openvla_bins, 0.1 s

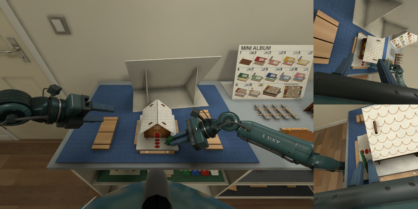R 67 144 504, -81 43 40, 0 -68 73, 12. L -176 33 432, 62 13 77, 71 -51 -48, 60. Base. Head 0 43. Camera 501, 0 -73 -68

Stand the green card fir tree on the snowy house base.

130 127 127 128 128 128 40 128 128 128 128 128 128 139 128 128 128 128 128
